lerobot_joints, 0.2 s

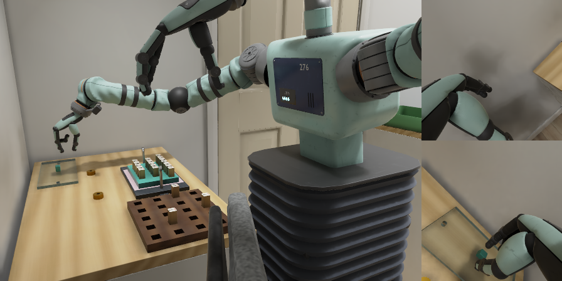R joints 50 50 -13 66 71 -79 28, 652 -422 69, -1 0 -100, 100 -2 -1, 13, tips 13 21 105, 13 56 107, 5 36 62. L joints 91 86 -53 116 112 -99 84, 498 266 314, 0 0 -100, -100 0 0, 81, tips 13 10 103, 18 -89 104, 3 -90 105. Torso joints 221. Base. Camera 638 671 350, -39 -89 -25, -92 40 -1
{"right_j1.pos": 49.9, "right_j2.pos": 49.8, "right_j3.pos": -13.1, "right_j4.pos": 65.6, "right_j5.pos": 70.9, "right_j6.pos": -79.3, "right_j7.pos": 28.0, "right_grip.pos": 16, "right_thumb_x.pos": 12.7, "right_thumb_y.pos": 20.9, "right_thumb_z.pos": 104.6, "right_index_x.pos": 13.1, "right_index_y.pos": 56.0, "right_index_z.pos": 106.8, "right_middle_x.pos": 4.9, "right_middle_y.pos": 36.4, "right_middle_z.pos": 62.2, "left_j1.pos": 91.1, "left_j2.pos": 86.4, "left_j3.pos": -53.4, "left_j4.pos": 116.0, "left_j5.pos": 112.5, "left_j6.pos": -98.5, "left_j7.pos": 83.8, "left_grip.pos": 100, "left_thumb_x.pos": 12.7, "left_thumb_y.pos": 10.3, "left_thumb_z.pos": 103.3, "left_index_x.pos": 17.8, "left_index_y.pos": -89.0, "left_index_z.pos": 104.3, "left_middle_x.pos": 3.4, "left_middle_y.pos": -89.5, "left_middle_z.pos": 105.2, "t1.pos": 220.9, "forward.pos": 0.0, "left.pos": 0.0, "turn_left.pos": 0.0}

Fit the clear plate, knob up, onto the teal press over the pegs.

{"right_j1.pos": 54.9, "right_j2.pos": 46.1, "right_j3.pos": -14.1, "right_j4.pos": 50.5, "right_j5.pos": 68.2, "right_j6.pos": -70.5, "right_j7.pos": 16.6, "right_grip.pos": 26, "right_thumb_x.pos": 12.6, "right_thumb_y.pos": 16.7, "right_thumb_z.pos": 104.3, "right_index_x.pos": 13.1, "right_index_y.pos": 62.0, "right_index_z.pos": 105.8, "right_middle_x.pos": 4.9, "right_middle_y.pos": 36.5, "right_middle_z.pos": 61.8, "left_j1.pos": 91.1, "left_j2.pos": 86.5, "left_j3.pos": -53.4, "left_j4.pos": 116.1, "left_j5.pos": 112.6, "left_j6.pos": -98.5, "left_j7.pos": 83.8, "left_grip.pos": 100, "left_thumb_x.pos": 12.7, "left_thumb_y.pos": 10.3, "left_thumb_z.pos": 103.3, "left_index_x.pos": 17.8, "left_index_y.pos": -89.0, "left_index_z.pos": 104.3, "left_middle_x.pos": 3.4, "left_middle_y.pos": -89.5, "left_middle_z.pos": 105.2, "t1.pos": 220.9, "forward.pos": 0.2, "left.pos": 0.0, "turn_left.pos": 0.0}
